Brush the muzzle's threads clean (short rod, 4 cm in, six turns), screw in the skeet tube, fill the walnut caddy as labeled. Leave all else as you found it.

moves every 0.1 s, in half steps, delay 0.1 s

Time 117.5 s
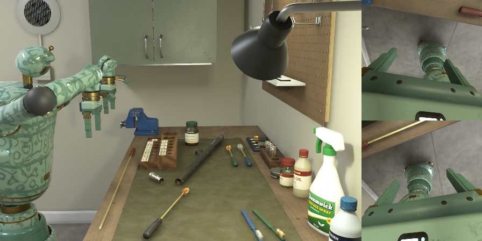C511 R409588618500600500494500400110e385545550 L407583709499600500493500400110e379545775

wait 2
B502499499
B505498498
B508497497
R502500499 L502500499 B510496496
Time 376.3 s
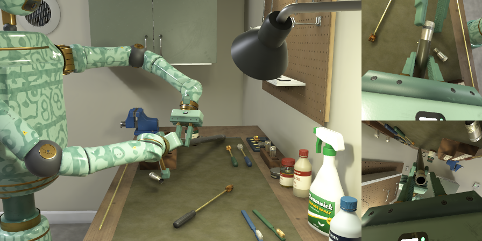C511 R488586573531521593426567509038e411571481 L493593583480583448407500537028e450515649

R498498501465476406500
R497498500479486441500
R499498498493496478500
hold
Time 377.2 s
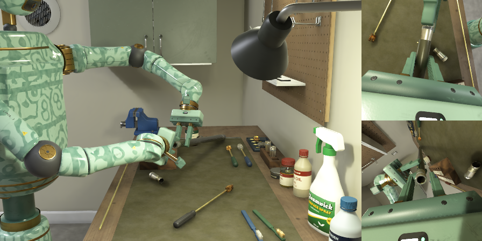C511 R488586573531521593464593491032e411571481 L493593583480583448407500537028e450515649

R498500501500500500494
hold
R497500500498500501494
hold
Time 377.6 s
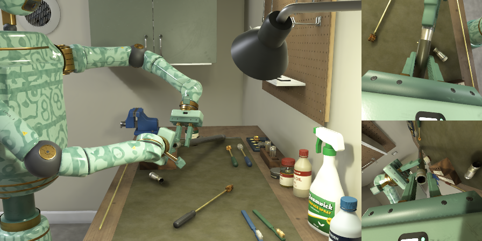C511 R488586573531521593464593491024e411571481 L493593583480583449407500537028e450515649

hold
hold
R500500500500498500494
R500500500508504521500e498502507
R498500501521514559500
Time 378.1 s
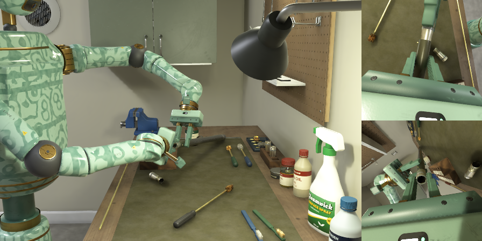C511 R488586573530521593463592492024e411571481 L493593583480583449407500537028e450515649

R498500501529520586500
R497500500532522593500
R497500500533524598500
R497500500533522595500
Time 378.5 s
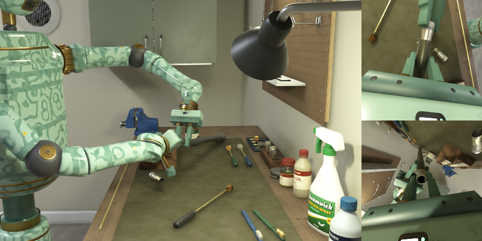C511 R488586573531521593412543520024e411571481 L493593583480583449407500537028e450515649

R497500500533522595500
R497500500533522595500e500502503
R497500500533522595500
R497500500533522595500
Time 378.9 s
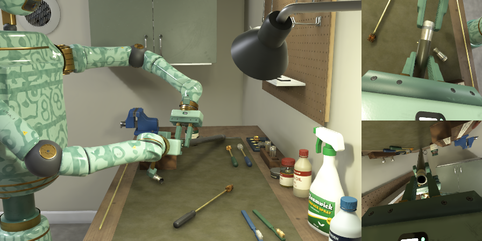C511 R488586573531521593409479535024e411571481 L493593583480583449407500537028e450515649

R497500500533522595500
R496500501532522593500
R496500501533522595500
R496500501533524595500
